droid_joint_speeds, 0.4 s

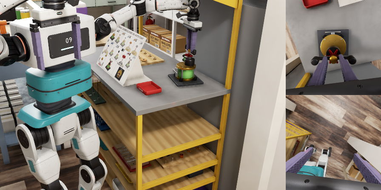R joints 130 42 -89 94 -56 115 -121, 385 -215 391, 0 0 -100, 0 -100 0, 128. L joints 31 104 -33 63 -78 95 28, 264 730 191, 0 0 -100, -89 45 0, 36. Torso joints 390. Base. Camera 1231 -768 727, -60 68 -43, 75 67 1

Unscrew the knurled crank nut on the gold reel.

[0.00, 0.00, 0.00, 0.00, 0.00, 0.00, 0.00, 0.00, 0.05, -0.01, -0.03, 0.02, -0.03, 0.01, -1.91, 0.72, 0.000, 0.000, 0.000, 0.000]
